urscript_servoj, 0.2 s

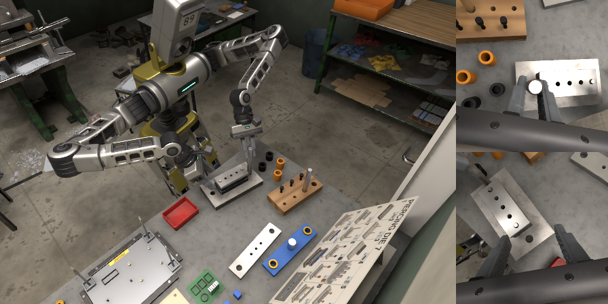R joints 128 76 -123 132 -86 58 10, 387 -214 144, 35 35 -87, 71 -70 0, 65. L joints 117 17 -111 113 -99 54 67, 430 -37 139, 41 -28 -87, -57 -82 0, 17. Torso joints 387. Base. Camera 836 -658 935, -44 53 -73, 79 61 -3
servoj([2.2268, 1.3267, -2.1414, 2.3084, -1.4989, 1.0081, 0.1705]) # right
rq_move(105) # right
servoj([2.0436, 0.2992, -1.9453, 1.9686, -1.7294, 0.9367, 1.1643]) # left
rq_move(215) # left
set_torso([0.387])
set_base([0.000, 0.000, 0.0000])

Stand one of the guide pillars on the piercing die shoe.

servoj([2.2273, 1.3275, -2.1412, 2.3098, -1.4995, 1.0086, 0.1712]) # right
servoj([2.0205, 0.2935, -1.9626, 1.9746, -1.7733, 0.9250, 1.1925]) # left
rq_move(237) # left
set_base([0.000, 0.000, -0.0003])
